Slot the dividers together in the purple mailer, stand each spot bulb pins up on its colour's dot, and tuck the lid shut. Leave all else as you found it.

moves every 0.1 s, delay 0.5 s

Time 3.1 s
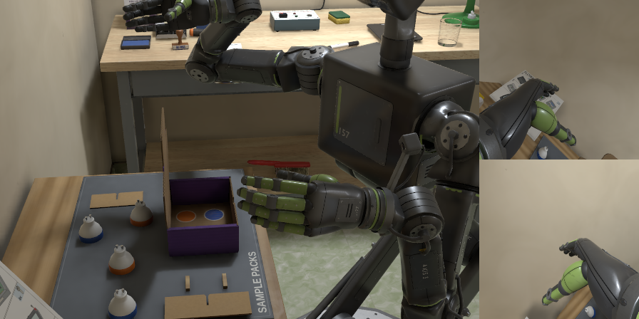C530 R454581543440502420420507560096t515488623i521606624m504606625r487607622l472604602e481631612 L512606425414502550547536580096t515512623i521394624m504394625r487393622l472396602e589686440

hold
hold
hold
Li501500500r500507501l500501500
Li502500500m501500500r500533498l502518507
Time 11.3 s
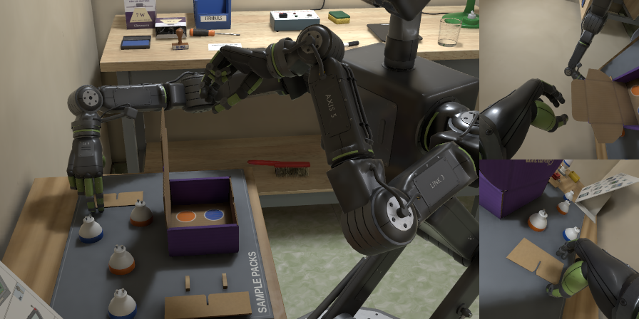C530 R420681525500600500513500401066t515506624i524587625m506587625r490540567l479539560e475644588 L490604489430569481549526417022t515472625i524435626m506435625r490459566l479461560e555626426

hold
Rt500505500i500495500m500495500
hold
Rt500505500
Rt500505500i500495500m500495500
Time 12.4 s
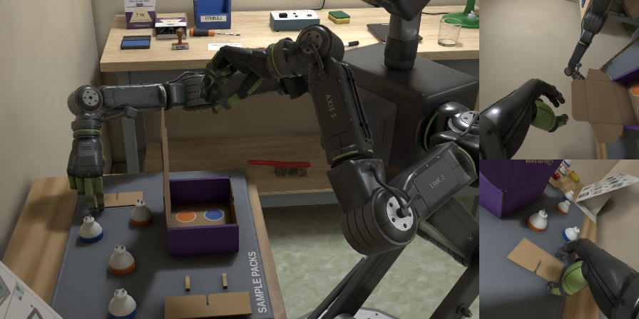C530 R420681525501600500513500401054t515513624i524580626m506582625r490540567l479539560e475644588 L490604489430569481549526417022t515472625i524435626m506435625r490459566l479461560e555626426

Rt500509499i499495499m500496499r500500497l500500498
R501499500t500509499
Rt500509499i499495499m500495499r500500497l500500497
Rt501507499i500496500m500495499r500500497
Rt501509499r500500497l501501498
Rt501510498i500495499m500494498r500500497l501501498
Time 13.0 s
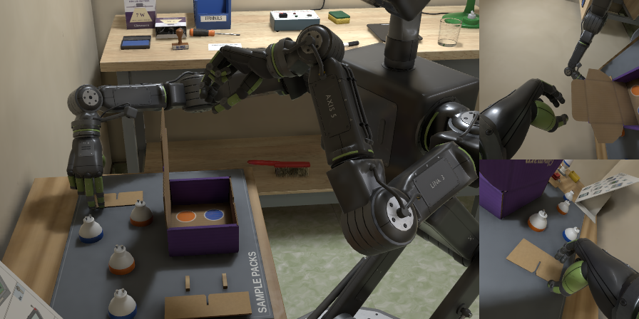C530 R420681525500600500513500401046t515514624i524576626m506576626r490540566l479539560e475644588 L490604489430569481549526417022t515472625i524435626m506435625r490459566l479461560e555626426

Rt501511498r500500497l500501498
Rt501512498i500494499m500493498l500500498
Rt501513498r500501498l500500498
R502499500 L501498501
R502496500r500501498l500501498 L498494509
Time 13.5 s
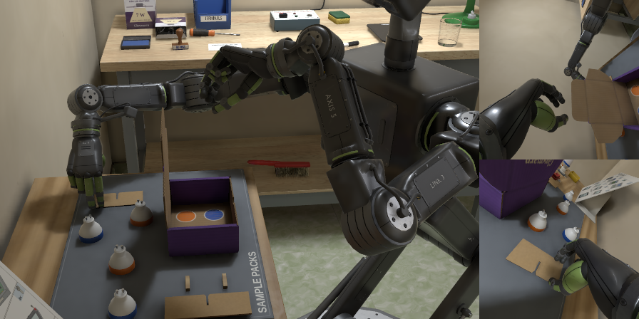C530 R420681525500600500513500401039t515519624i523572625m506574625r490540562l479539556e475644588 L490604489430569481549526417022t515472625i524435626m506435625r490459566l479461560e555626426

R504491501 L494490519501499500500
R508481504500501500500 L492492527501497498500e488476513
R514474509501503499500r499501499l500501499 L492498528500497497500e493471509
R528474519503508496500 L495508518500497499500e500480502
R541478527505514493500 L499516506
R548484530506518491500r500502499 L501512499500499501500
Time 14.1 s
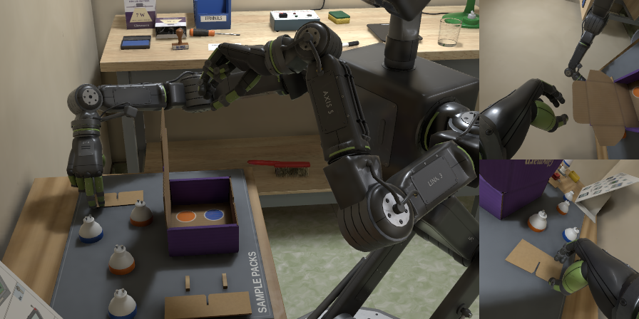C530 R421680525501600500512500401039t515519624i524571625m506574625r490541558l478541552e475644588 L489602492430569481549526417022t515472625i524435626m506435625r490459566l479461560e553625427

R551487531507520489500 L501505498
R551489530507522487500 L501500499
R549489526507524486500
R545489521507525485500
R541489516506525484500
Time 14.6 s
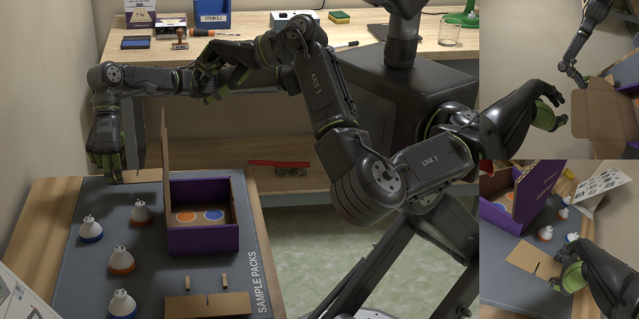C530 R434669535507600505497505400039t515519624i524571625m506574625r490542556l478542551e479642602 L485606501433571478553525419022t515472625i524435626m506435625r490459566l479461560e550615430

R537488512506525484500
R533487508506524484500
R529487503505524484500
R526486499504524483500
R523484496504524483500
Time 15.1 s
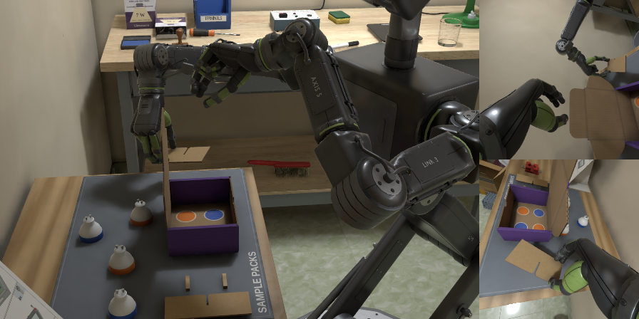C530 R461663549534594509459523412039t515519624i524571625m506574625r490543556l478542551e491635625 L485606501433571478553526419022t515472625i524435626m506435625r490459566l479461560e551617430

R521482492503524483500
R517481487503524483500
R515481483502523482500
R513480479501523482500
R511479476500524482500
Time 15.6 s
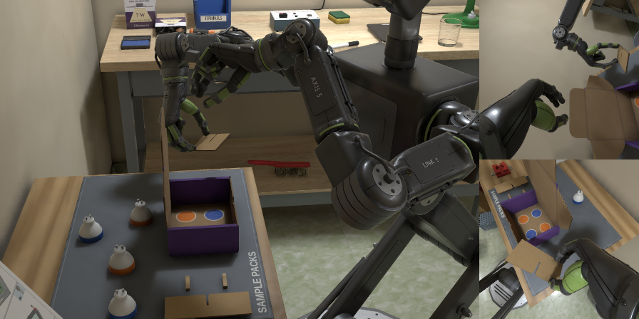C530 R478656551561579495435547440039t515519624i524571625m506574625r490543556l478542551e497628633 L485606501433571478554526419022t515472625i524435626m506435625r490459566l479461560e551617430

R508477471499524482500e488502487
R507475468499523482500e486503485
R506474466498523482500e485502481
R505474465497523482500
R507474466497522482500
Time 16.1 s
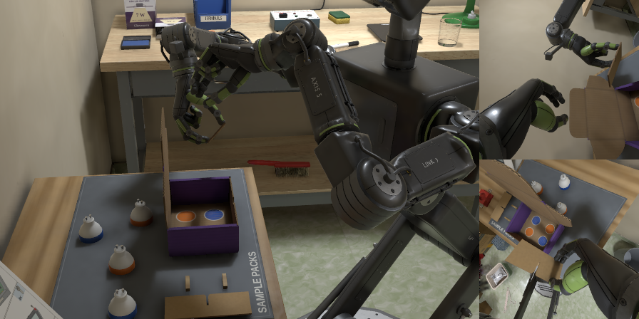C530 R486646541575557467434570472039t515519624i524571625m506574625r490543556l478542551e494629631 L485606501433571478554525419022t515472625i524435626m506435625r490459566l479461560e551617430

R509476469498521482500
R510481478499518485500
R509486487500513489500
R506492494500507494500
hold
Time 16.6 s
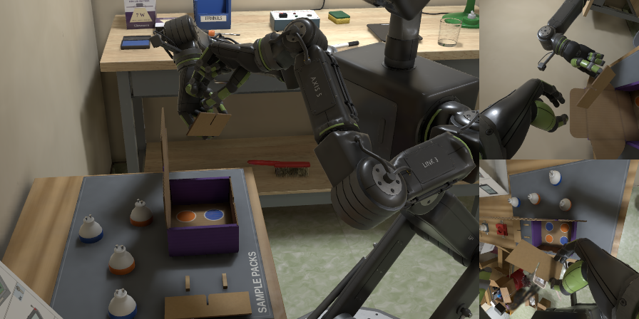C530 R488632522568531433454589494039t515519624i524571625m506574625r490543556l478542551e487630621 L485606501433571478554526419022t515472625i524435626m506435625r490459566l479461560e551616430

hold
hold
hold
L503504499498500501500
L505510500497500502500
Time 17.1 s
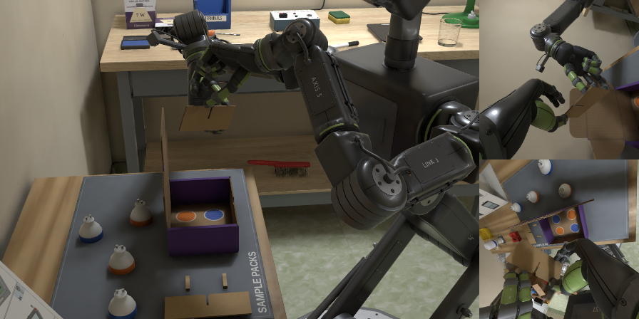C530 R491624513555517418472596502039t515519624i524571625m506574625r490543556l478542551e483630616 L485606501433571478554526419022t515472625i524435626m506435625r490459566l479461560e551617430

L503512500
L499511499t500494500i500506500m500505500
L498511499
L498510500t500501500i500499500m500499500
L500505500
L501501500
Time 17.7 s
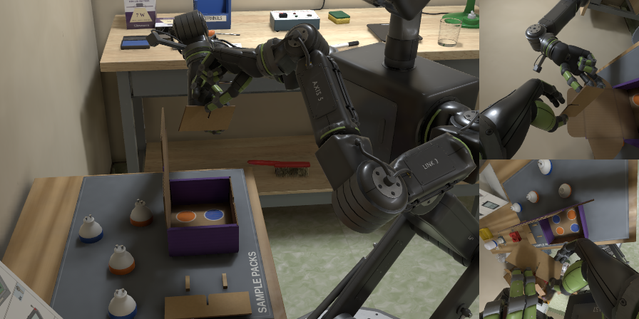C530 R491624513555517418472596502039t515519624i524571625m506574625r490543556l478542551e483630616 L486609501432569476553524419022t515472625i524435626m506435625r490459566l479461560e551618430

hold
Lt500494500i500506500m500505500
Lt500494500
Lt500494500i500507500m500505500
Lt500495500i500507500m500505500
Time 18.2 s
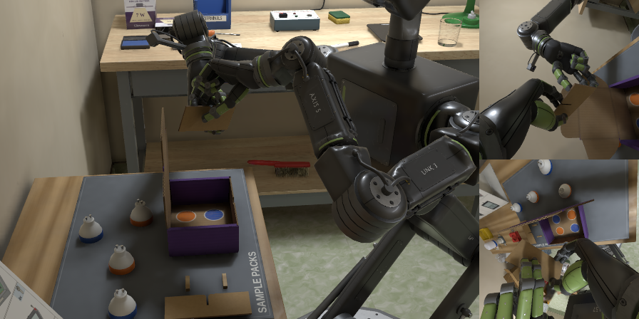C530 R491624513555517418472596502039t515519624i524571625m506574625r490543556l478542551e483630616 L484614501432569476553524419020t515471625i524436626m506436625r490459566l479461560e551622429

Lt500495500i500507500m500505500
Lt500495500i500507500m500505500
Lt500495500i500503499m500505500
Lt500497500i499503499m500503500
Lt501493497i498506498m500502498r500500499l500500499
Lt501486495i498509497m500505497r500500497l500500497
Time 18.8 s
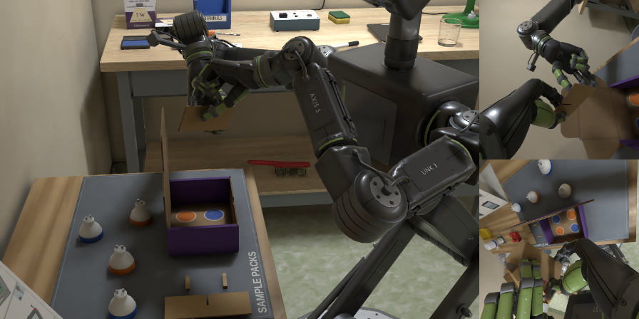C530 R491624513555517418472596502039t515519624i524571625m506574625r490543556l478542551e483630616 L484614501432569476553524419008t515465625i524443626m506441625r490459566l479461560e551622429

Lt502482493i497511496m499507496l501500497
Lr500500497
Li497512495m499507496r500500497l501499498
Ll501500498
Lt502482493i497511496r500500497l500500498
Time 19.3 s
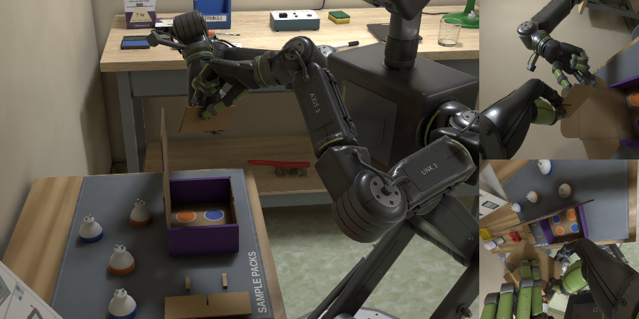C530 R491624513555517418472596502039t515519624i524571625m506574625r490543556l478542551e483630616 L484614501432569476553524419000t515461625i524447626m506446626r490459566l479461559e551622429

Ri499495499 Lt502484493m500506497r499500497l500500498
Rt501507499i499499500m500497499r500499502l500499501 Lt501486495i497509497m500505498l500500498
Rt501497500i500508500m500505500r500498505l501498505 Lt501488496m500504499r500499497l500499498
Rt500489500i500514500m500511500r500496507l501497506 Lt501489496i498508497l500499498
Rt500487500m500511500r500498507l501498506 Lt501489496i498507497m500503498r500499498
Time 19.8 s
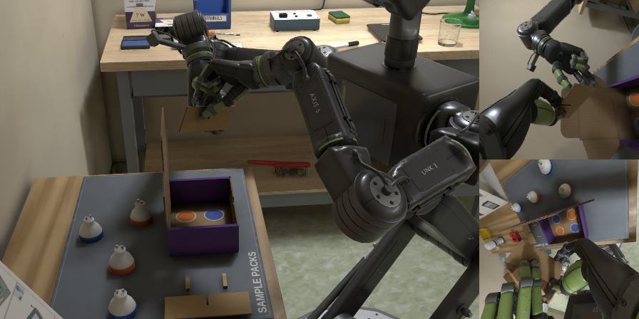C530 R491624513555517418472596502039t515519624i524571625m506574625r490543556l478542551e483630616 L484614501432569476553524419000t515460625i525448626m506447625r491460561l479460555e551622429

Rt500491500 Lt502490497i499505498m500504498r499499499l500499499
Rr500501503
Ri500501500r500500502l500500502 Lt502491497r500498499
hold
Lr500499500
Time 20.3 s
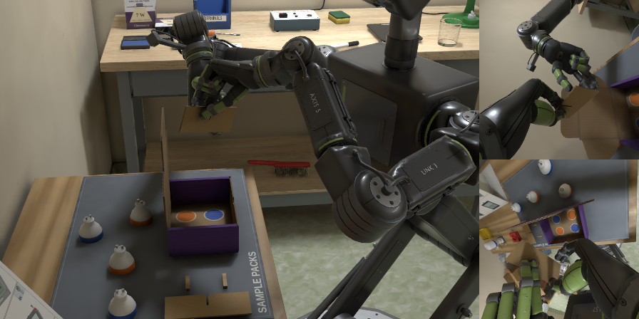C530 R491624513555517418472596502047t515517624i524578626m507579625r490541560l478540555e483630616 L484614501432569476553524419000t515461625i524449626m506446626r490459557l479460552e551622429

hold
Lm499504498
R501499501
R496497507 Ll500500501
R491495514500500501500 L502501500
R487494520500500502500 L505510501499503499500
R486492522500498505500 L509521501498508497500
R484490520499494512500 L518534501498512495500
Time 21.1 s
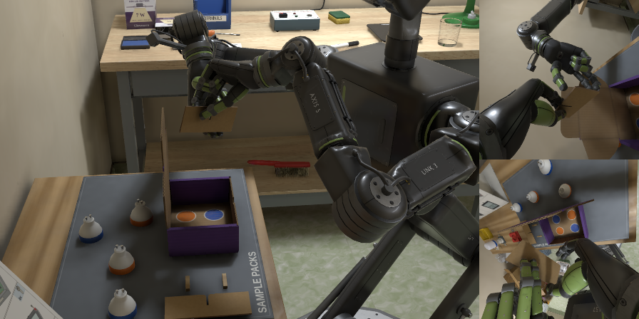C530 R491624513555517418472596502063t515508624i524585625m507586625r490540566l478539560e483630616 L484614501432569476553524419000t515461624i525449626m506446625r490457556l478459551e551622429

R483487517497491519500 L522543500499516492500
R482485516496488521500 L509548498499520487500
R482485516496487519500 L490547497498522485500
R483487515496489515500 L473542496497520486500
R486490513496493510500 L464536495497516489500
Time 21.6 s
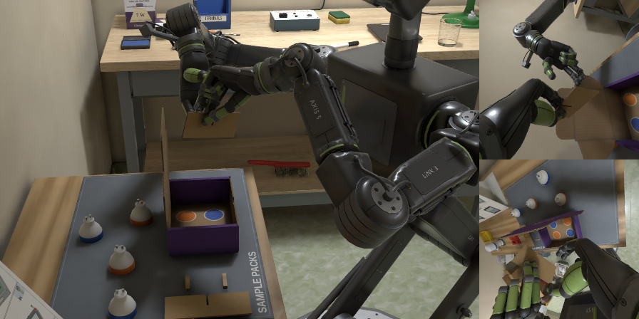C530 R485622521555519419469595501063t515508624i524585625m507586625r490540566l478539560e487628621 L486619501432570478549522416000t515461624i525449626m506446625r490457557l478458552e553625428

R494494507498497505500 L471526496498510494500
L482518497499506497500
L493508497
L499502498
hold
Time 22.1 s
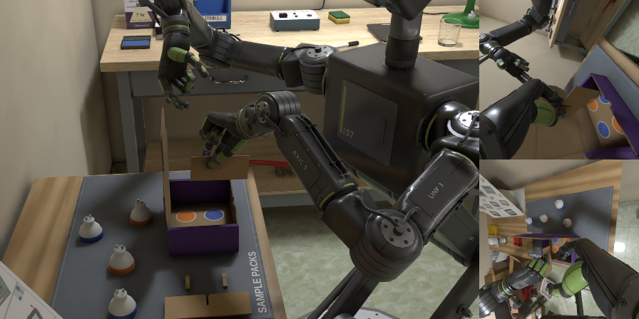C530 R475616531562533429441579485063t515508624i524585625m507586625r490540566l478539560e487627622 L485644501445584498520511403000t515461624i525449626m506446625r490457557l478458552e557637425

R501499500
hold
hold
hold
L502498500
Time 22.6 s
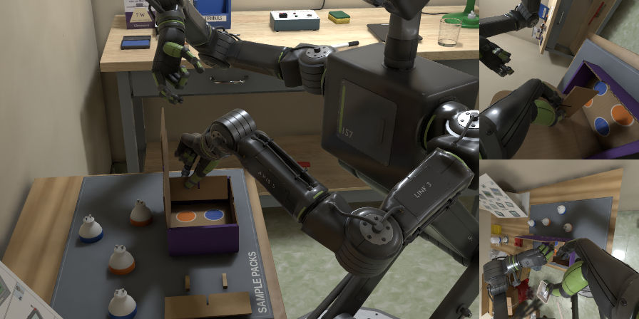C530 R474614533563535430438576482063t515508624i524585625m507586625r490540566l478539560e488626623 L476653500451587502511508401000t515461624i525449626m506446625r490457557l478458552e553640430

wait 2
L501499500
hold
L501500500502499500500
L502503500505496501500
L503511499505495501500
L503522499503497501500
L502528500
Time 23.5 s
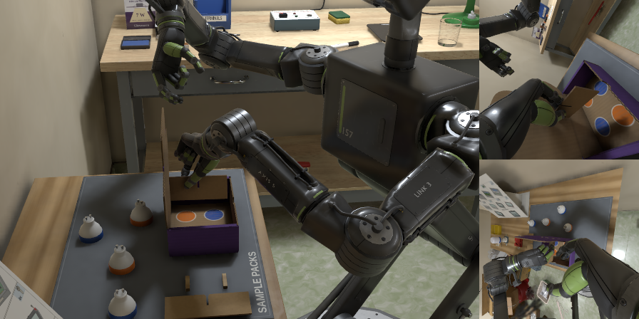C530 R473614533563535430438577483063t515508624i524585625m507586625r490540566l478539560e488626623 L476653500451587502511508401000t515461624i525449626m506446625r490457557l478458552e553640430

L501529500
L501524500
L501514499
L502508499
L502506500t503491497i498506498r500501501l501500500
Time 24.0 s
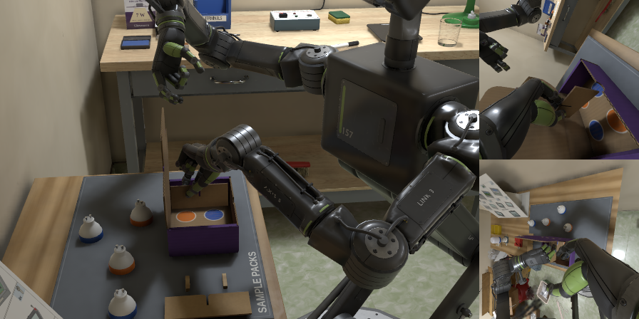C530 R474614533563535430438577483063t515508624i524585625m507586625r490540566l478539560e488626623 L476660500450586504516514402000t515461624i525449626m506446625r490457557l478458552e556645429

L502504500
hold
L501499499t501495499i499503499m500502499
Lt499500500i500499500m500500501r500499499l499500500
L501499499t500502500i500498500m500498500
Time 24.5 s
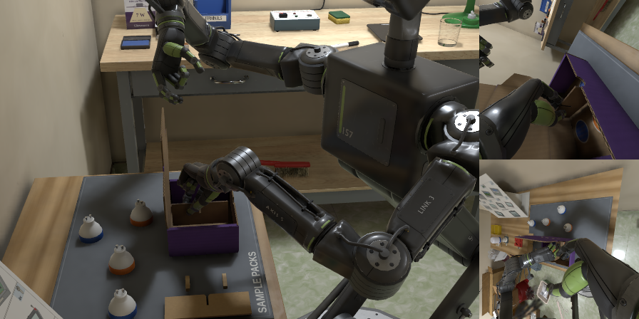C530 R473614533563535430438577482063t515508624i524585625m507586625r490540566l478539560e488626623 L476670500450586504516514402000t515461624i525449626m506446625r490457557l478458552e558651429

Lt500503500i500495501m500496500
Li500497500
Lt500501500i500495500m500499500r500501501l501500501
Lt500499500i499497499r500501502l500500503
Lr500503504l501502505
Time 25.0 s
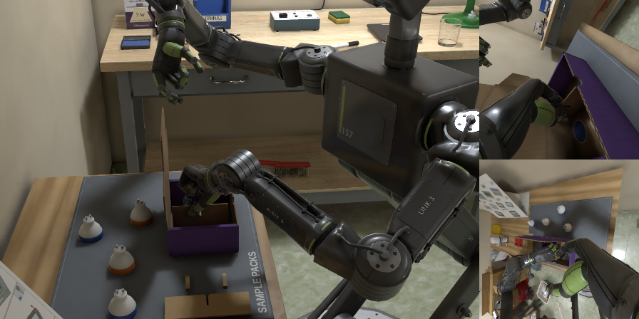C530 R473614533563535430438577483063t515508624i524585625m507586625r490540566l478539560e488626623 L476671500450586504516514402001t515463625i525448626m506445626r490457557l478459552e559652430

Lr500502506l501501503
Lr500501505
Li500501500r500500504l500500502
hold
Lr500500502
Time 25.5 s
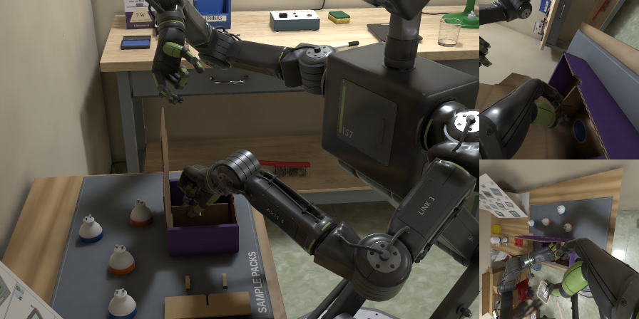C530 R473614533563535430438577483063t515508624i524585625m507586625r490540566l478539560e488626623 L476671500450586504516514402007t515464625i524442626m506443625r490458558l477459554e559652430

Ll501500501
Lr500500501
hold
Lt500508500i500491500m500491500l500501501
R501499500
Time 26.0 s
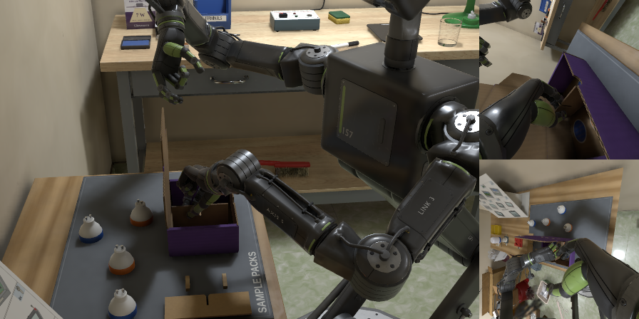C530 R473614533563535430438577483063t515508624i524585625m507586625r490540566l478539560e488626623 L476671500450586504516514402006t515464625i524443626m506443625r490460565l478460558e559652430

Li500493500
hold
L502494500
L501486500
R504500497499497503500t500498500i500502500m500501500 L501479499
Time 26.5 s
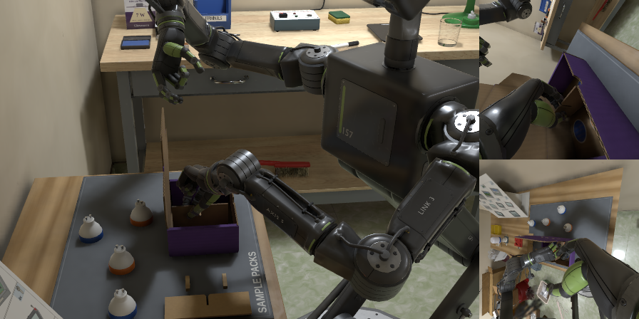C530 R473614533563535430438577482063t515508624i524585625m507586625r490540566l478539560e488626623 L476671500450586504516514402013t515467625i524439625m506439625r490460566l479461559e559652430

R508501492498494508500 L502477499501499500500
R516503483497492513500 L508477494503498500500
R525505473495490519500 L518479485505496501500
R532508464493489523500 L530481474509492502500
R534511458492490524500e492505488 L539483464512488502500
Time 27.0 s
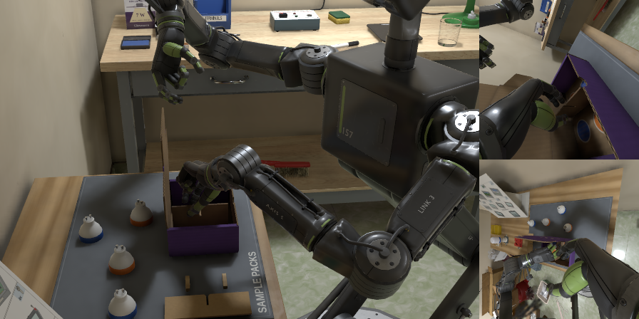C530 R473614533563535430438576482063t515508624i524585625m507586625r490540566l478539560e488627623 L476667500449586504516514402022t515471625i524434626m506434625r490460566l478461559e558651429

R532515455492489524500 L542483457515486501500e560507468
R529518452493488523500 L542482454516485500500
R523521450494487521500 L538480453517484499500
R518525448496485521500 L535479451517483498500
R513526448498484520500 L532476450517483497500
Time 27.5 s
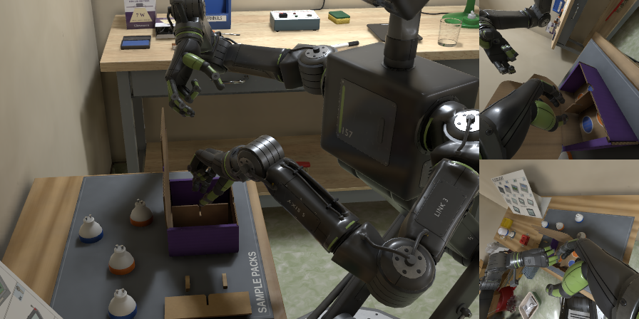C530 R484619520561549438422551464066t515506624i524587625m507587625r490540566l478539560e485629619 L485656492447585508524524406022t515472625i524434626m506434625r490460566l478461559e565649423

R509527449499482520500 L529473449517483495500
R506528450501481520500 L525472448517482493500
R504529452503481519500 L522471448517482490500
R502528455504480519500 L522473450515483488500
R500528458505480518500 L522476452513485487500
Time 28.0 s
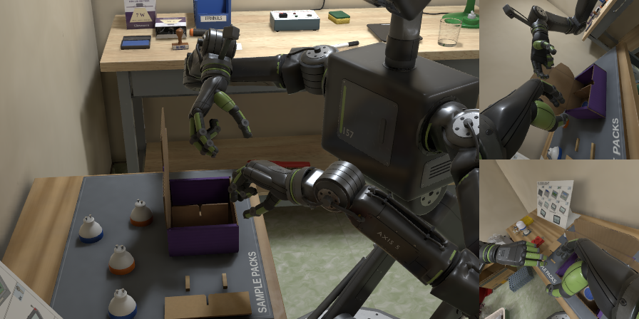C530 R497631493552566446421513440066t515506624i524587625m507587625r490540566l478539560e477635601 L505646467444581517550549429022t515472625i524434626m506434625r490460566l478461559e600650409

R499527461505480518500 L521481461510487489500
R499527463506480518500 L517487473508490492500
R499527465506480518500 L511493485504494496500
R499526467506481518500 L505497495501498498500
R499528469507481518500 L501499500
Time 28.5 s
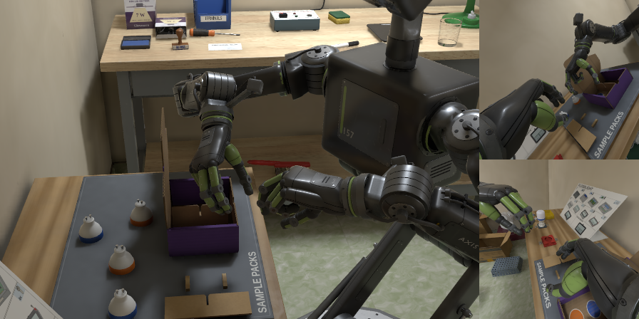C530 R499647468542585468449492415066t515506624i524587625m507587625r490540566l478539560e474640574 L519632439451583525576555466022t515472625i524434626m506434625r490460566l478461559e625639406

R500530472507482518500 L499499502500500500500
R501528478505484515500
R501523487503489510500
R500516494502494506500
R500506499
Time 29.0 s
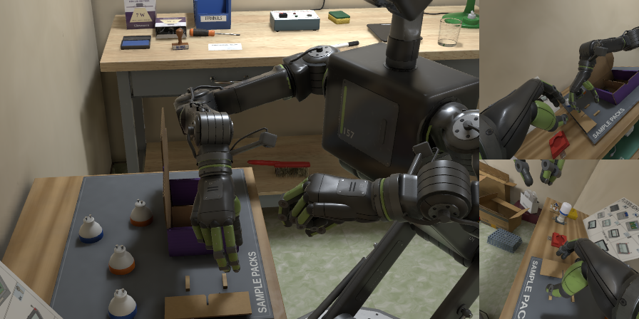C530 R499663449519598490487492401066t515506624i524587625m507587625r490540566l478539560e477639551 L526627428456586528585549481022t515472625i524434626m506434625r490460566l478461559e634632407

hold
hold
hold
hold
hold
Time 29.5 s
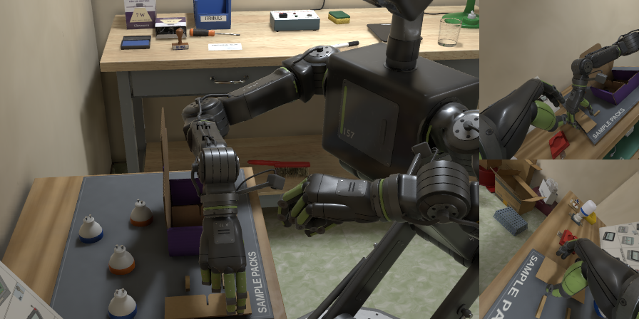C530 R498675440500600500510500401066t515506624i524587625m507587625r490540566l478539560e483638538 L525627428456585528585550482022t515472625i524434626m506434625r490460566l478461559e633633407

R499499503 L500499502
L500499503
hold
hold
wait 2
R499501501
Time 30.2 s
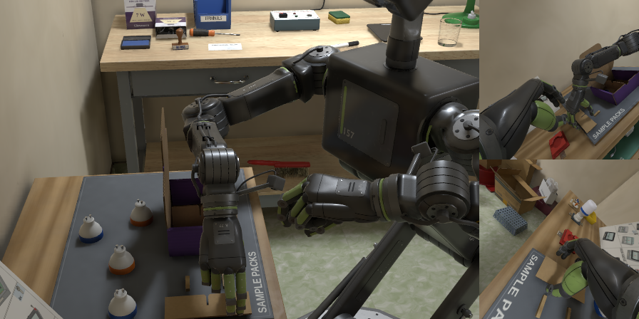C530 R498675440500600500510500400066t515506624i524587625m507587625r490540566l478539560e483639538 L525627429456585528585550482022t515472625i524434626m506434625r490460566l478461559e633633407

R499503500
R499504500500501500500
R499503501
R499504501
R500504501
R500504501
R500503502
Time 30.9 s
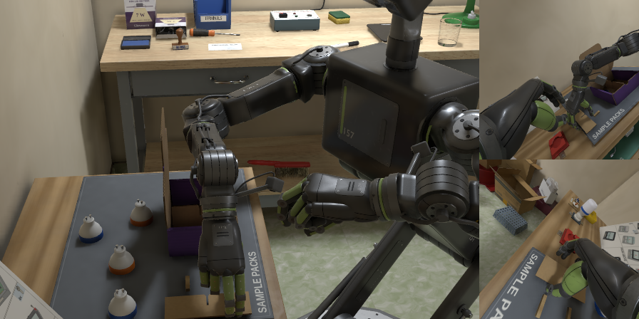C530 R497677440500600500510500400066t515506624i524587625m507587625r490540566l478539560e483639538 L525627429456585528585550482022t515472625i524434626m506434625r490460566l478461559e633633407

R500503502
R501503501
R501503501
R500502501
R500502502e499498500
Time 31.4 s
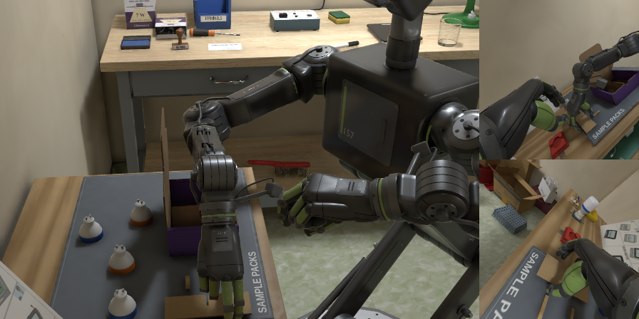C530 R497679440500600500509500400066t515506624i524587625m507587625r490540566l478539560e483641538 L525627429456585528585550481022t515472625i524434626m506434625r490460566l478461559e633633407

R500502502 Le501497500
R500502501
R500499501 Le499502500
hold
hold
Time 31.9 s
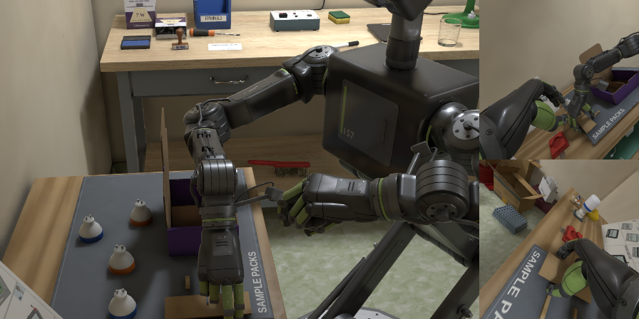C530 R497681440500600500509500400066t515506624i524587625m507587625r490540566l478539560e483642538 L525627429456585528585550482022t515472625i524434626m506434625r490460566l478461559e633633407

hold
Rt500501500
hold
hold
hold
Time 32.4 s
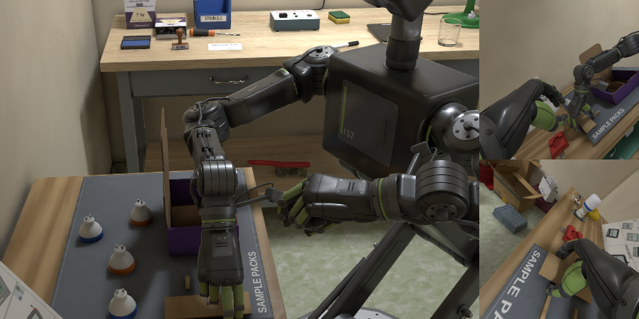C530 R497682440500600501509501400067t515506624i524587625m507587625r490540566l478539560e483641538 L525628429456585528585550482022t515472625i524434626m506434625r490460566l478461559e633633407

R501498501t500506500i500495500m500495500
hold
Ri500495500m500495500
Rt500505500i500495500m500495500
R500499502i500495500m500495500
Rt500504500i500495500m500495500
Rt500502500i500499500m500499500
Rt500507500i500498500m500498500r500500498l501501498
Rt500511499i499497499m500497499r500500497
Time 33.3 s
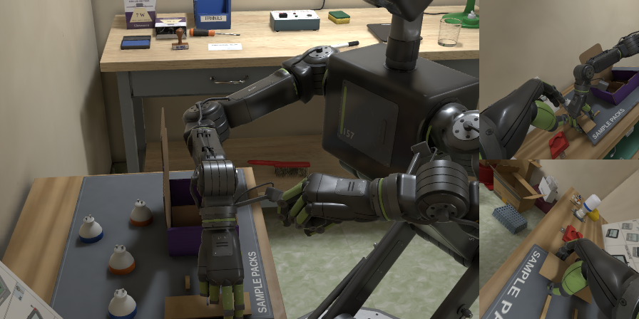C530 R497682440500600500509500400056t515511624i524582625m507582625r490540566l478539560e483641538 L525627429456585528585550482022t515472625i524434626m506434625r490460566l478461559e633633407

Rl501500497
Rt501511499i500495500m500495499r500500497l501500497
Ri500494500m499494499r500500497
Rr500500497l500500498
Rr500500497l500500498
hold
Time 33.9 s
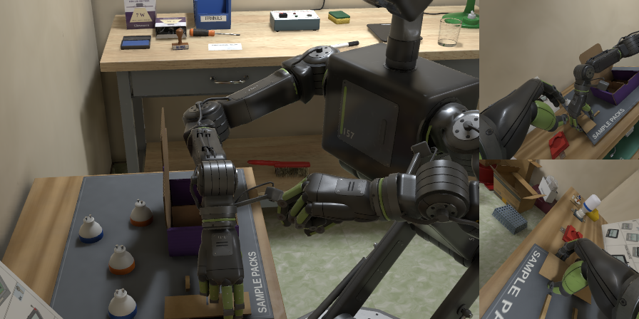C530 R497682440500600500509500400052t515513624i523580625m507579625r490540564l479540558e483641538 L525627429456585528585550481022t515472625i524434626m506434625r490460566l478461559e633633407

Rr500501497l500501498
hold
R501498501
R500495501r500501499l500501498 L500499501
R502488504497499499500
R504478510493498497500
R509472518487496494500t500511499m500495499r499501499 L499499506501502501500
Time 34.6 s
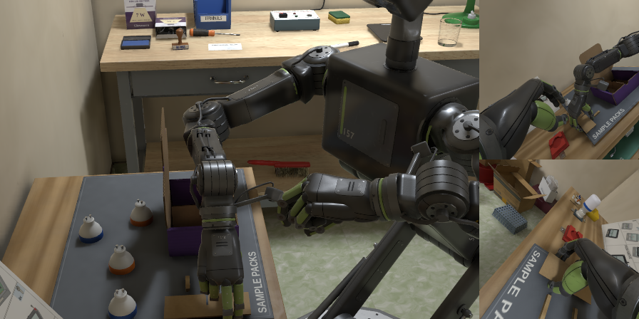C530 R497682440500600500509500400051t515513624i524579626m506579625r490540558l479540553e483641538 L525627429456585528585550482022t515472625i524434626m506434625r490460566l478461559e633633407

R515470528481493490500 L495501514503507503500
R519468538477490487500 L491502521505513506500
R522465543477490487500 L487504527508518509500
R524462543480489487500 L486505530510521510500
R525460542483488488500 L486505530511523509500
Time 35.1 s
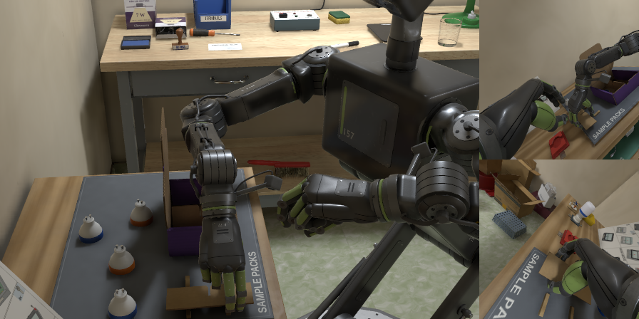C530 R498675442503600493511493401051t515513624i524579626m506579625r490541557l478541551e481641541 L525628429456585528585550481022t515472625i524434626m506434625r490460566l478461559e633633407

R525459541486488490500 L485504529511524507500
R524462539489489492500 L485504529511524506500
R521468533491491493500 L487504527509521505500
R517476525493493494500 L489504523507516504500
R511484516495495496500 L493502516504511502500
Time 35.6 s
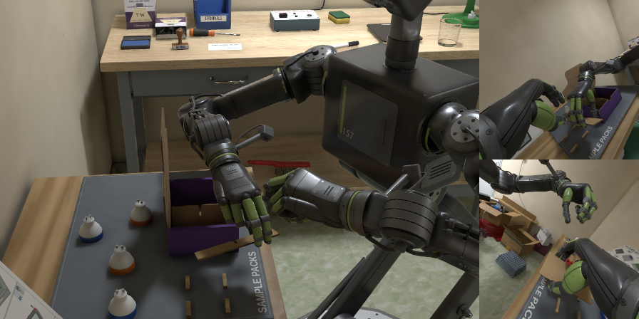C530 R511656461529587459522452415051t515513624i524579626m506579625r490542556l478541551e477651568 L519629442457574552569564466022t515472625i524434626m506434625r490460566l478461559e623644407

R505493507 L498500507
hold
L501499500500500500500
hold
hold
